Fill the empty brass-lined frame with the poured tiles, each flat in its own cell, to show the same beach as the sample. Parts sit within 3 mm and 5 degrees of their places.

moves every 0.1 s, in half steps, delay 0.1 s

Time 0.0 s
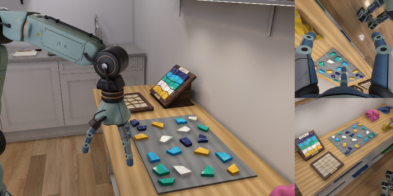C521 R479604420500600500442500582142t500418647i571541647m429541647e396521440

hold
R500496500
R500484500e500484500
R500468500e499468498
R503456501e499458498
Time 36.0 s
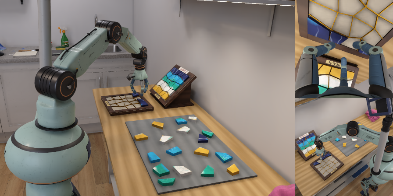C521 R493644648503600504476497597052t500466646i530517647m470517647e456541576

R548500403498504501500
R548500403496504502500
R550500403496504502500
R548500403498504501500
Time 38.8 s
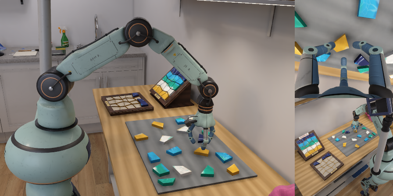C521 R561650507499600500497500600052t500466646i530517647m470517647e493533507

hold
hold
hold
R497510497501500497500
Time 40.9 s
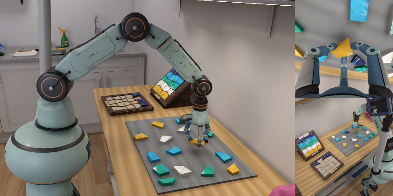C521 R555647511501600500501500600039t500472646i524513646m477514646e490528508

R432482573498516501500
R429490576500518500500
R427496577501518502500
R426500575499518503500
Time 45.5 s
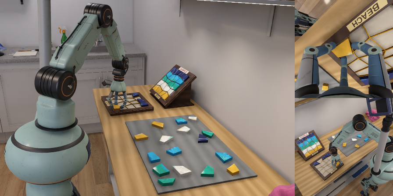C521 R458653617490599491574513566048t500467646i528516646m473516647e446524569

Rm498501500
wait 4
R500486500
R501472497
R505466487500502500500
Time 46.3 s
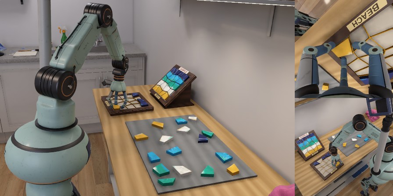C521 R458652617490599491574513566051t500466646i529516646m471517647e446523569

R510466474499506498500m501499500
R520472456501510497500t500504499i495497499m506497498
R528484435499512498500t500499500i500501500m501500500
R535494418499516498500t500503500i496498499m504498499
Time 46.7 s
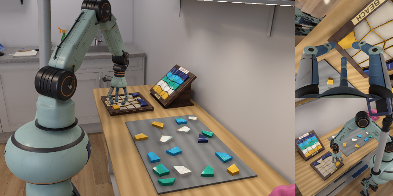C521 R460645611491599492576512563049t500467646i528516646m472516646e445517563

R538498410500518496500t500500501i501501501m499501501
R539500406498518496500
R539500406498518496500
R539500408500518496500
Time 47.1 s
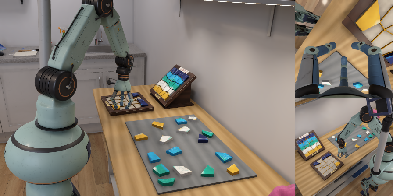C521 R468644592492599493584510553046t500468647i527516647m473516647e449510552

R539500406500518496500m499500500
R540500405498518496500
R541500407499518498500
R539500408499518498500
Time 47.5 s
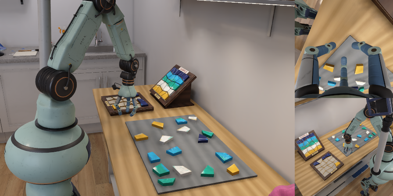C521 R476644571494600495591508541047t500468647i527516647m473516647e453506541

R539500406498520496500
R540500405498520496500
R539500406498518496500
R539500408500518496500
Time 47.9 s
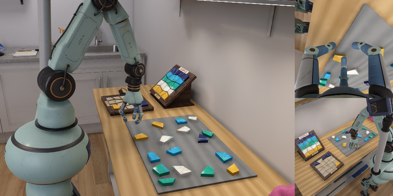C521 R485644550494600496596506527048t500468647i527516647m472516647e456503530

R540500405500518496500
R541500407498518496500
R541502407498518496500
R540502405499520498500
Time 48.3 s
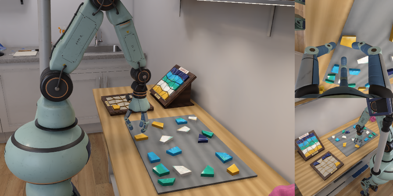C521 R493644530497600498599504513048t500468647i527516647m472516647e460503519

R540502405499520498500
R540506405500518496500
R541512407500518496500
R537518417499516498500
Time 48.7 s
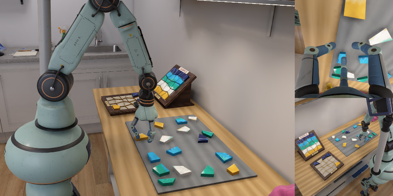C521 R501645509498600500600502499048t500468647i527516647m472516647e464504508

R532522431499514498500
R523522450499510498500
R516518467499506498500
R508510483
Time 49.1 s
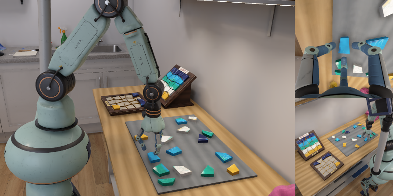C521 R508649493499600500599501488048t500468647i527516647m472516647e470508500

R503504492498502501500
hold
hold
hold
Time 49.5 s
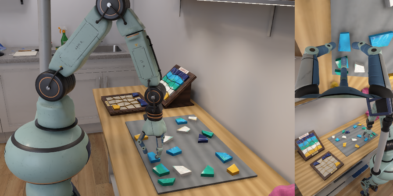C521 R509650491499600500599501487048t500468647i527516647m472516647e472509499

R502510499
R504520498
R502524499
R500526500t500506500i495497500m505497500
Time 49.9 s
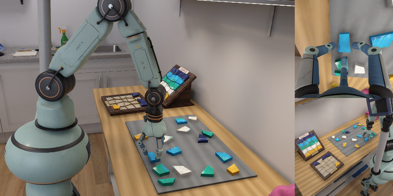C521 R509653491499600500599501487048t500468647i527516647m472516647e473511498

R500518500
R500510500t500506500i495497500m505497500
Rt500506500i495497500m505497500
Rt500500499i500499500m505497500
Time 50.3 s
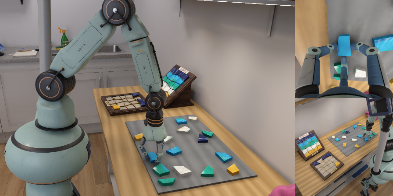C521 R509657490499600500599501487038t500473647i524514647m477513647e476514498

Rt500500499m505497499
Rt500505498i495496498m504498498
Rt500510498i489494496m506497497
R500498500t500508498i491495497m503498498
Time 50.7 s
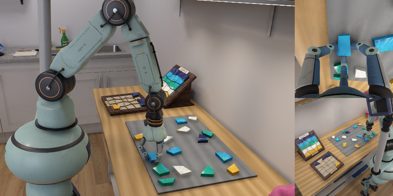C521 R509657490499600500599501487035t500474647i524514647m480511647e477514498

R500486500t500506498m504497498
R499472503
R497466512500494500500i493493497m505497498
R495464524500484500500
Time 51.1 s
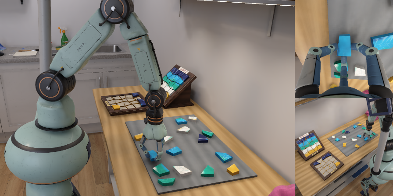C521 R509654491499600500599501487034t500475647i522514647m480512646e474511498

R491468544501472497500t500506498
R489470562501462497500i492493497
R484476577500454496500
R483482584500448496500t500507498i492493496m506497498
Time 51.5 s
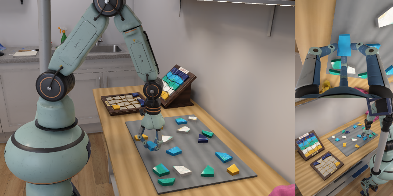C521 R508646500501600500600499507034t500475647i523514647m480512646e467506504

R483492589500444496500
R483498589500444496500i491493496m507496497
R483500589498444495500t500508497
R483500589498444495500
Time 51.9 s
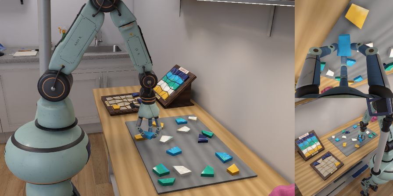C521 R504644519505600500589496546034t500475647i523514647m480512646e463503513

R482500592498444495500
R481500590498444495500
R482500587498446495500
R483500589498446495500
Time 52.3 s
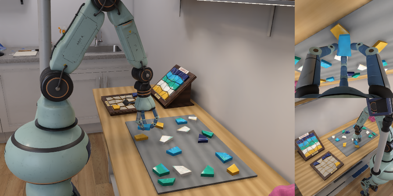C521 R501644539509600500561495579033t500475647i523514647m480511646e460503523

R483500589496444495500
R481500590495444494500
R481500590495444494500
R481500590495444494500
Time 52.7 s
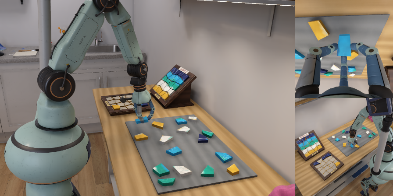C521 R498644558514599500523497597033t500475647i523514647m480511646e457505533

R483500589495446494500i491492496m506497498
R483500589493446494500
R483500589492444493500
R481502590492444493500
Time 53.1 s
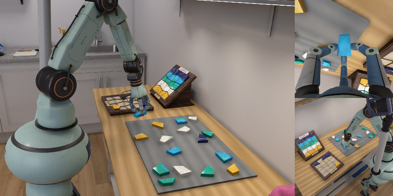C521 R494644578518598502481502598033t500475647i523514647m480512646e454507542

R481500590490446493500
R482500587490446493500
R482500587490446493500
R483500589490446493500
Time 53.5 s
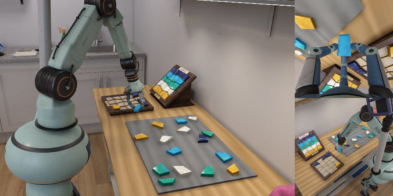C521 R491644598522598502443511581033t500475647i523514647m480512646e451512552

R483500589490446492500
R482500587490446492500
R484500577490452493500
R488502565491460495500
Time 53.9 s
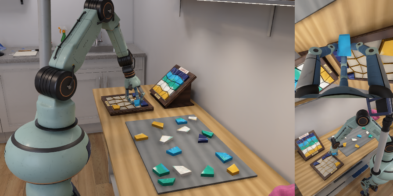C521 R487644617526596504416521550033t500475647i523514647m480512646e448518562

R491508548494472496500
R493514534497480497500
R497510517499490498500
R499504507499496498500
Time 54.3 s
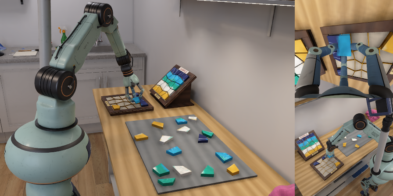C521 R485646629528596504407525528033t500475647i523514647m480512646e447523568

Rm505497498
hold
hold
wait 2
R499504503497498499500
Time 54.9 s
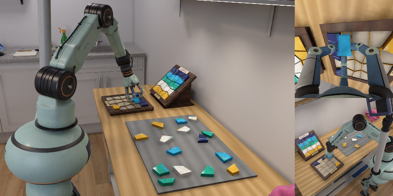C521 R485646629528596505407526526033t500475647i523514647m480512646e446524569

R501508506494498501500
R501512506494500501500
R500514504497500499500
R498516501
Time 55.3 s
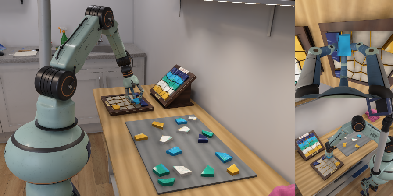C521 R485648631528596502407527524033t500475647i523514647m480512646e447526571

R500518500
R502516499
R500512500t500506498i494493497m503498499
R500506500t500502499i498498499m501499499
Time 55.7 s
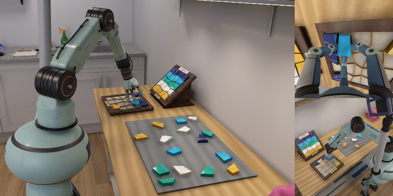C521 R485652631529596501407527524033t500475647i523514647m480512646e447528573

R500502500t500499500i501501500m499501500
Rt500497500i503502500m497502500
Rt500496500i504502500m496502500
hold
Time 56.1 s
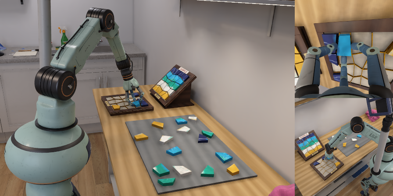C521 R485652631529596502407527524039t500473647i525515647m478513646e447529573

Ri501500500m497501500
Rm498501500
hold
hold
Ri499499499
hold
Ri499499500
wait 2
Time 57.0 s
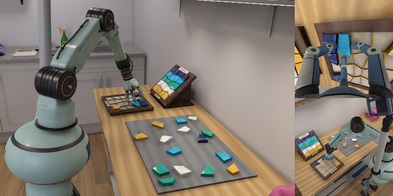C521 R485652631529596502407527524043t500470647i526515647m474515646e447529573

R500486500
R501472497
R508464490501504502500
R519466478501510502500t500497500i503502500m497502501
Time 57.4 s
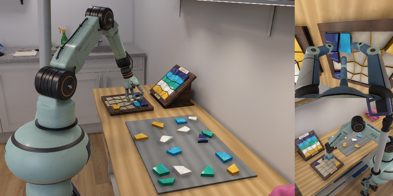C521 R486648630528596502407527525043t500470647i525515647m474515646e447527572

R535478460503516503500m497502501
R548490445507522506500m498502500
R560496433508528507500
R566498424506532508500
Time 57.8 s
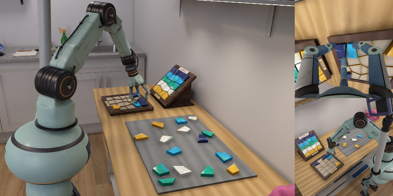C521 R494644620526597502411523538049t500467647i528516647m472516647e450522565

R568500423506532508500
R569502420505532506500
R567500421505532506500
R567500421505534506500
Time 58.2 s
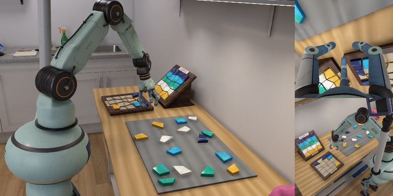C521 R508644603520598501422516560049t500467647i528517647m472517647e459519556

R569500420505534506500
R569500420505534506500
R569500420505534506500
R567500421503532507500
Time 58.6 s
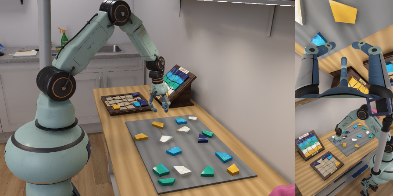C521 R523644585515599501439509579049t500467647i528517647m472517647e467519547

R569500420503532507500
R570500422503534507500
R569500420503534507500
R567500421501534506500
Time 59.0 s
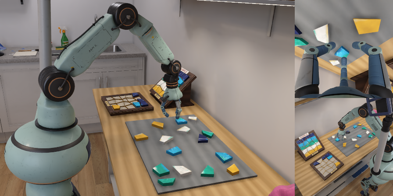C521 R538644567509600501461503592049t500467647i528517647m472517647e476521538

R567500421501534506500
R569502420501534506500
R571506420501534506500
R568512423501532506500
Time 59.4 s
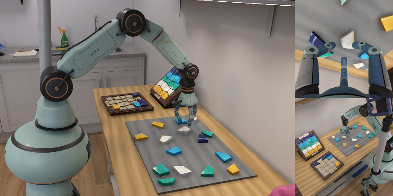C521 R553645550504600500486500599049t500467647i528517647m472517647e484527529

R559518432500528504500
R549524443499526503500
R536522459499518503500
R525516473501512502500
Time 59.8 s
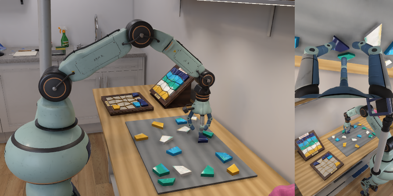C521 R565649535500600500507500600049t500467647i528517647m472517647e493536521

R513510485500506500500
R506504493
hold
R500500500
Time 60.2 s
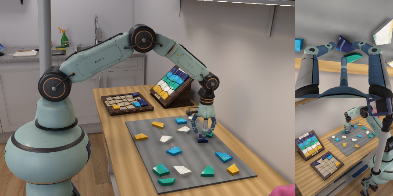C521 R567651532499600500511500599049t500467647i528517647m472517647e496540519

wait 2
R500510500499502498500
R497520499498502496500
R497526499
R500526500t500506500i495497500m504497500
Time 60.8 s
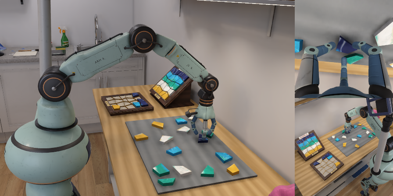C521 R567653532501600500512500599049t500467647i528517647m472517647e496541520

R500518500
R500510500t500506500i495497500m504497500
Rt500506500i495497500m504497500
Rt500502499i498499499m502499499
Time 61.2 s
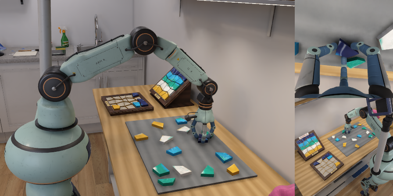C521 R567657532501600500511500599040t500473647i524514647m475514647e497543520

Rt500505498i494497498m506497498
R500498500t500507497i491495496m509495497
R500486500
R499472503500502500500m508496497
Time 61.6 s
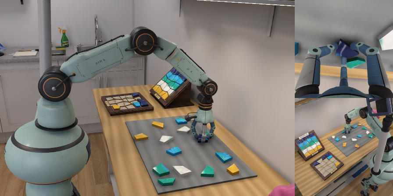C521 R567657532501600500511500599037t500474647i523514647m476514647e497543520

R492464512502508499500
R484464523503514501500
R472466541501524502500
R460472558503534501500
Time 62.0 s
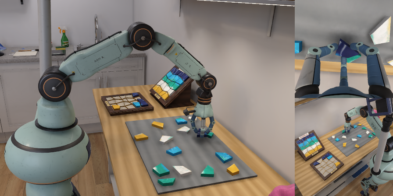C521 R565650535501600501517499599037t500475647i523513647m476513646e494538521

R452476572503542503500
R447482581503548503500
R444490585503550503500
R444498585506550504500
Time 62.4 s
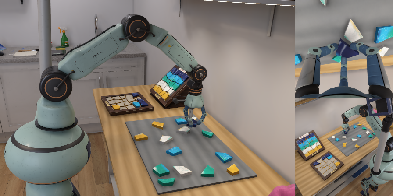C521 R555645550501600502547498588037t500475647i523513647m476513646e488531528

R444500585506550504500
R442500585504552505500
R444500585504550505500
R444500585504550505500
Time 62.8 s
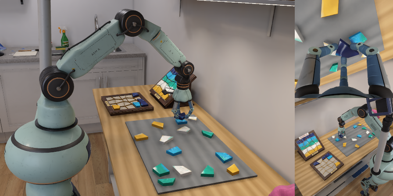C521 R543644569500600505577497564037t500475647i523513647m476513646e482527536

R443500583505550506500
R444500585505550506500
R446500584503550507500
R444500585503550507500
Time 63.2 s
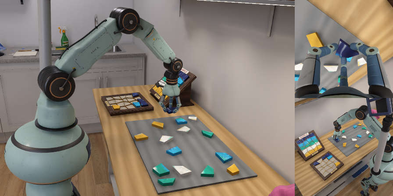C521 R531644588499600508595499530037t500475647i523513647m476513646e476526545

R444500585505550506500
R443498583505550506500m509497497
R442498585503552507500
R444500585503550507500
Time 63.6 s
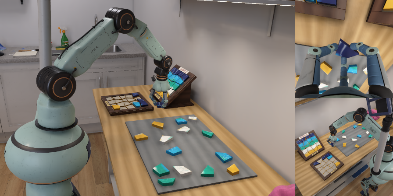C521 R519644607498599511600503492037t500475647i523513647m476514646e471527553

R444502585504550509500
R443500583504550509500
R444498585504550509500
R444500585504550509500
